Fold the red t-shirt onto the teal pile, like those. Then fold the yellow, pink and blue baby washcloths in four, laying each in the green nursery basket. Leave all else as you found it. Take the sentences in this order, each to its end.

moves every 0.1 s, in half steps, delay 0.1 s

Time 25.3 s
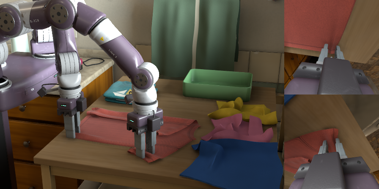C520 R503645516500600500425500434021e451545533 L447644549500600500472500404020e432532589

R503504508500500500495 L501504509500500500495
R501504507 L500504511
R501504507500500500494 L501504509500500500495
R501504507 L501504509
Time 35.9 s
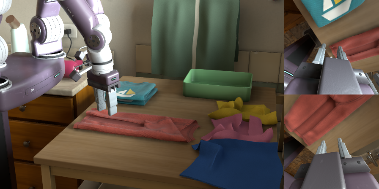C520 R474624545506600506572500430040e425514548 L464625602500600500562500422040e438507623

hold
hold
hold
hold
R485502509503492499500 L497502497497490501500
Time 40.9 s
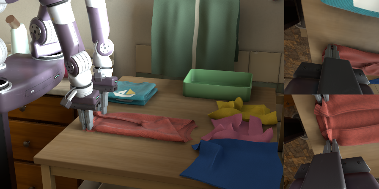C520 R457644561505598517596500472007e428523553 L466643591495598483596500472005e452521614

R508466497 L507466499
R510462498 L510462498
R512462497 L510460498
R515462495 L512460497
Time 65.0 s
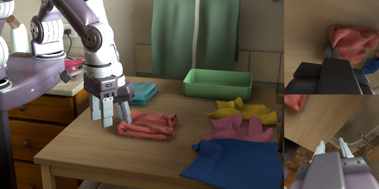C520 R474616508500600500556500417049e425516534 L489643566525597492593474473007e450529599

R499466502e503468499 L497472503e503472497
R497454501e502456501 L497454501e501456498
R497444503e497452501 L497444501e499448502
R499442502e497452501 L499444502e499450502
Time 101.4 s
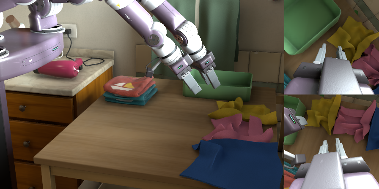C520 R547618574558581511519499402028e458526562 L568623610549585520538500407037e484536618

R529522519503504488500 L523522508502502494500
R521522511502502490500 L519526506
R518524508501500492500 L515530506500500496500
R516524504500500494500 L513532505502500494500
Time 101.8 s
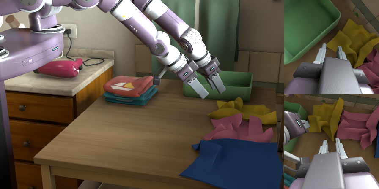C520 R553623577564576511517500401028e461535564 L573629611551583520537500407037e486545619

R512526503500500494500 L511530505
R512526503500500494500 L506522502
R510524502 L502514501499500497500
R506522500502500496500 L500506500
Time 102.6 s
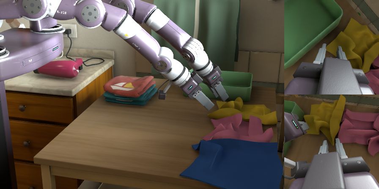C520 R558634578568572511517499401028e462550565 L576636612553582521537500407037e487555619

hold
hold
R496498498
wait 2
R494496498 L496496498
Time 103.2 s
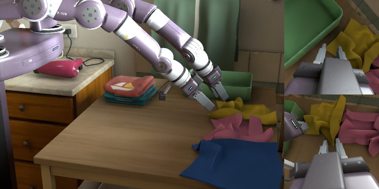C520 R558634578569572511517499401028e462551565 L576636612553582521537500407037e487555619

L494494498
hold
hold
hold
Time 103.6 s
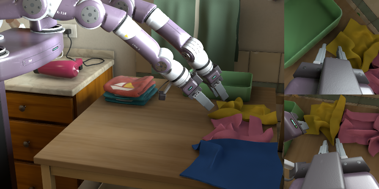C520 R558634578569572511517499401028e462551565 L576636612554582521537499407037e487555619

L497500501499510502500
L497500501498520504500
R496498498 L499500502498526504500
L500500500498526504500
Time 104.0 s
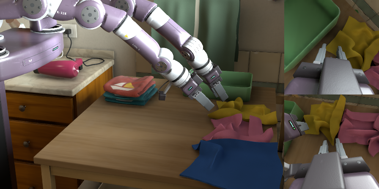C520 R558634578569572511517499401028e462551565 L576636612554583515528500404037e487553620

R499500497 L500500500498522504500
R501502498 L500502500498516504500
R505508498 L498504499
R507510499500502500500 L499508497500504500500
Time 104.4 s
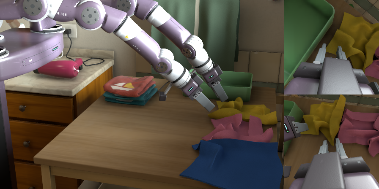C520 R558634578569572511517499401028e462551565 L577637612553584507514499401037e488552624

R509514499 L499510497
R511514500501502498500 L501514498500500500500
R511514500501504498500 L501514498
R510512498 L498512499
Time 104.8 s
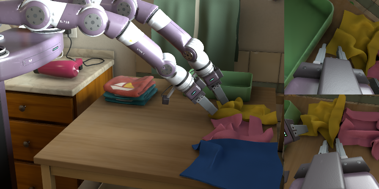C520 R561638578569572510515500401028e464556565 L577640612553585507513500401037e488556624

R507508499500502500500 L498510499
R503504497 L498508499500500500497
R501502498 L496506500500500500496
L496506500
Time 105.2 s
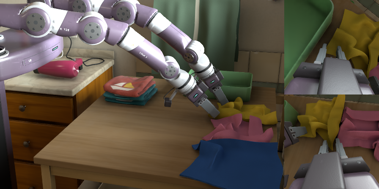C520 R563640578569572509514499401028e464563565 L578642612553584506513499401033e488560624

L496506500502500501503
hold
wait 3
R497498501
R499498502
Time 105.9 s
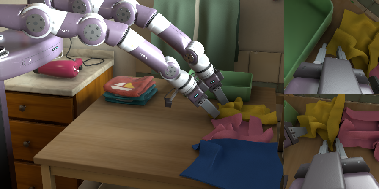C520 R563640578569572509514500401028e463564565 L578642612553584507513500401036e488560624

R499498502
hold
hold
R498498499500500500494 L495506502500500500494
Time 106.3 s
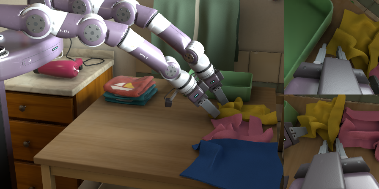C520 R563640578569572509514500401028e463564565 L578642612553584507513500401036e488560624

L495504502
hold
hold
R496498500500500500495 L493504501501500503495
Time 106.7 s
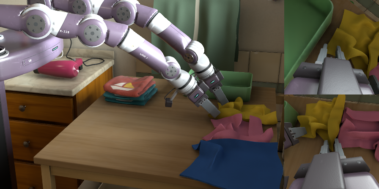C520 R564640578569572509514500401022e463564565 L578642612553584506513499401030e488560624

hold
hold
hold
R498496499500500500494 L495504502500498500494
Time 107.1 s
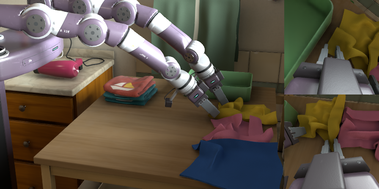C520 R563640578569572509514500401017e463564565 L578642612553585507513500401026e488560624

hold
hold
hold
R496500498501500498497 L493504501502500501495
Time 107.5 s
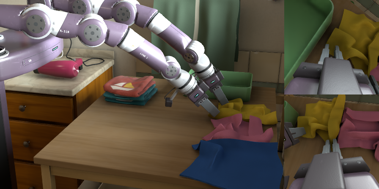C520 R564640578569572509514500401011e463564565 L578642612553584507514499401020e488560624

R496498498501500498504
R498498499500500500490
R497496501500500500503
hold
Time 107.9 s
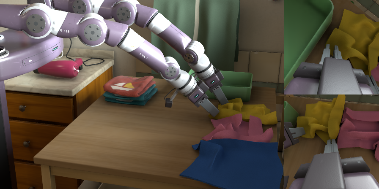C520 R564640578569572509514500401003e463564565 L578642612553584507514500401015e488560624

R496498500500502500497
R496498498
R496498498500500500500 L493504501499500502495
hold
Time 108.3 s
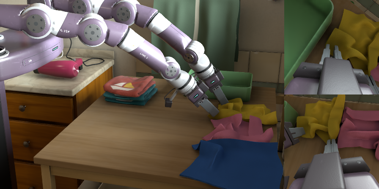C520 R563640578569572509513500401003e463564565 L578642612553584507514500401016e488560624

hold
L495504502502500501500
L495504502502500501496
hold
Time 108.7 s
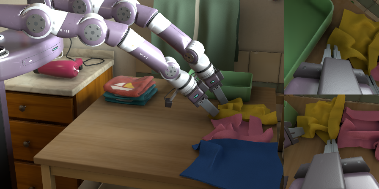C520 R563640578569572509513500401003e463564565 L578642612553584507513499401011e488560624

hold
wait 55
R496490500502500501500 L490494502500502500500
R491480501504500502500 L488484503500506500500
R484474502507500503500 L487472505500508500500
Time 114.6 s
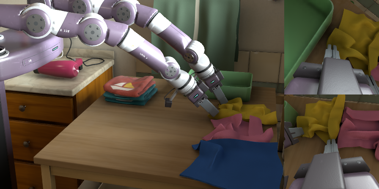C520 R563640578569572509513500401003e464563565 L578641612553584507513500401005e488559624

R480468500507500503500e505450493 L484462506500508500500e500474504
R478464500509500504500 L482458507500508500500
R478460500512500503500 L478454506500510500500
R476458501512498503500 L478452506501512503500
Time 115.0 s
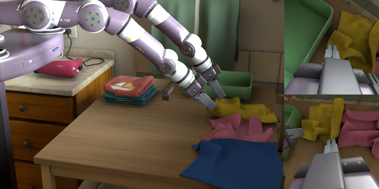C520 R561634578567573513513506401003e464552564 L575635613554584503507499400005e487549626

R474458500511498505500 L478452506501512503500
R472460499511500505500 L478452506500510500500
R472458499511500505500 L477452508500510500495
R472458499511500505500 L474454506500510500500
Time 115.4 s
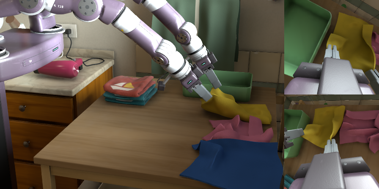C520 R556625579566573519513514402003e460544562 L571625615554584499498500400005e485536628

R472458499508500506500 L474452506500508500500
R471456501508500506500 L470452505500508500500
R470454500511500505500 L468450504501510498500
R468452499511502505490 L465450505501510498500
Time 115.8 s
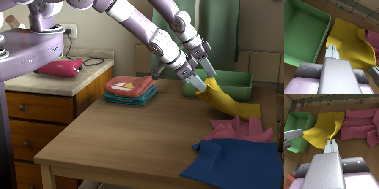C520 R551616579564573524512521403003e456535561 L566616616554584495492500400003e481524630

R467452497510502507500 L463448506501510498500
R467452497510502507500 L463448506499508497500
R467452497511502505500 L462448503499508497500
R467452497509502504500 L462450503501508498500
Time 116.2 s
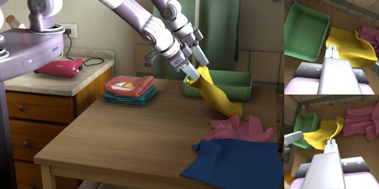C520 R545606579562573528510529405003e451525559 L559605618555583491485500401003e475512633

R465454496508502506500 L462450503501508498500
R463456495508502506500 L464452502501508498500
R465456491508504506500 L464456502500508500500
R465458490508504506500 L462458497500508500500
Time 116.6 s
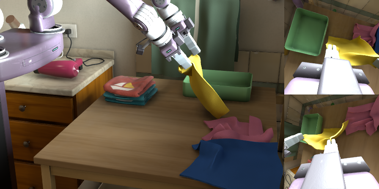C520 R538597578560573532508535407003e445515557 L551595619557582488479500402003e467502635

R464460487507504503500 L462458493500508500500
R463460480507504503500 L461458485500508500500
R460460477507504505500 L460458481499506502500
R458460471507504505500 L458458476499506502500
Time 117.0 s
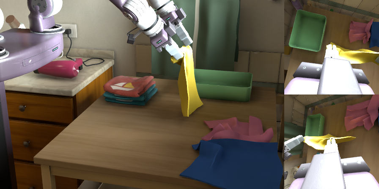C520 R531588576560572534504540408003e438507555 L543587618556581485474500403003e459495636

R459462469505504504500 L458460471500506500500
R459466468505504504500 L458464467500506500500
R459470468506504502500 L459468468500506500500
R462474467506504502500 L462474467499506502500
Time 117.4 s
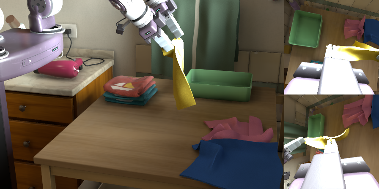C520 R522580569559573535500543410003e430500552 L534579612556581483471500404003e450488635

R462480467505504504500 L462478467499506502500
R464484467505504504500 L462482467500506500500
R463488465505506504500 L464486467500506500500
R461490464505506504500 L463488465500506500500
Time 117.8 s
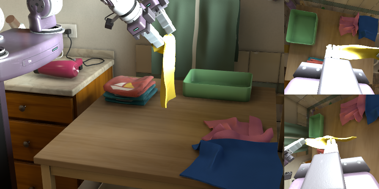C520 R515576563559572536497547412003e423496549 L527574606555582481467500406003e444485634

R460492461505504504500 L460490461500506500500
R461492459503504503500 L461492459500506500500
R461494458503504503500 L461492459499506502500
R464494461505504504500 L462494462499506502500
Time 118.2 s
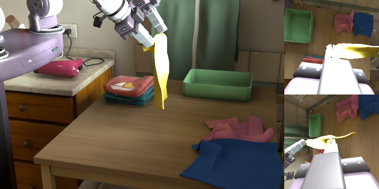C520 R507574555559572536493550413003e416493547 L519572598554581479463501407003e438483633

R466494462503504503500 L465494464
R468496467503504503500 L470494468500504500500
R473496471 L472496473500504500500
R479498478501502503500 L479498478500504500500
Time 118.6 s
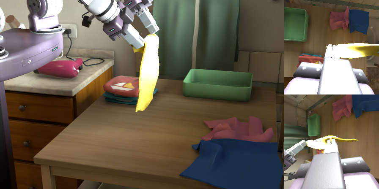C520 R500573547559572537490552415003e412491545 L512571591553582478461500408003e434482632

R487498486502502501500 L485498485
R492496492
L496498498
hold
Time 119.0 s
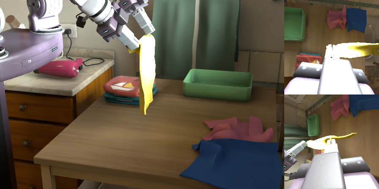C520 R497572543559572537488553416003e410491544 L509571587553582477459501409003e432483631

hold
hold
L497498501500502500500
hold
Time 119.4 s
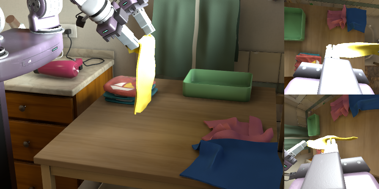C520 R497572543559572537488553416003e410491544 L509571587553582477459500409003e433483631

hold
hold
hold
hold
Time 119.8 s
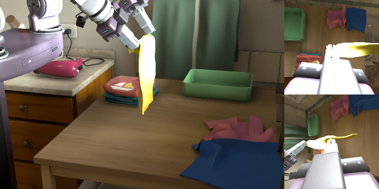C520 R497572543559572537488553416003e410491544 L509571587552582477459500409003e433482631

hold
hold
hold
hold
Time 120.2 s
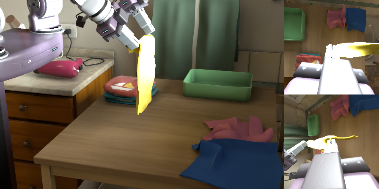C520 R497572543559572537488553416003e410491544 L509571587552582477459500409003e433482631

R485506505501500503500 L483502504501498503500
R471514507500498504500e497490501 L470504509501498507500e493500501
R461518510501496507500e497488501 L460506511502496510500
R456522512501496509500 L456508512504496510500
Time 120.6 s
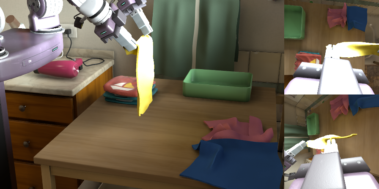C520 R494574544558573537488553416003e409490544 L507571588551583478460500408003e431482632

R453528513501496509500 L453512513506496511500
R451530512501494509500 L453512515505496513500
R451532512502494510500 L451516514505496513500
R452532510502494510500 L453516513505496513500
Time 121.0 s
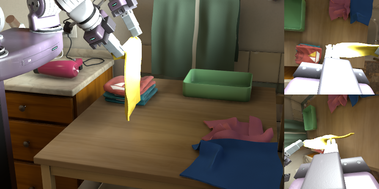C520 R485580546552576540488553416003e407490544 L497574591545588482463500407003e428481633

R457532510502494510500 L456518512505496513500
R461532510501494509500 L460518511503496512500
R467532510501496509500 L467520510503496512500
R475528507501496509500 L475518509503498512500
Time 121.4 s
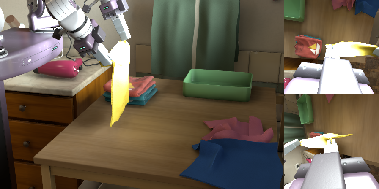C520 R476587548545578543488553416003e407491544 L488578593537592487466500406003e426480634

R481528505501496509500 L481520505502500510500
R486528503501496507500 L485522505503500508500
R490526504500496506500 L490524504503500508500
R492524503500496506500 L490526502501500507500
